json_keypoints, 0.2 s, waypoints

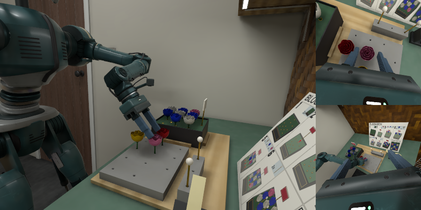R 397 -232 492, 69 52 -50, 54 -83 -12, 110. L 515 21 113, 64 0 -77, 0 -100 0, 54. Base. Camera 689 -475 322, -30 93 -23, 95 32 4
{"right": {"points": [313.6, -294.8, 552.0, 361.7, -177.9, 500.4, 431.8, -286.3, 484.3]}, "left": {"points": [438.9, 21.6, 205.4, 515.3, -16.0, 113.0, 515.6, 58.3, 113.0]}, "base": [0.0, 0.0, 0.000]}

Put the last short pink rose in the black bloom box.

{"right": {"points": [313.5, -294.6, 551.9, 361.6, -177.7, 500.3, 431.7, -286.0, 484.2]}, "left": {"points": [442.0, 21.6, 191.6, 518.5, -15.9, 99.3, 518.8, 58.5, 99.2]}, "base": [0.0, 0.1, 0.000]}
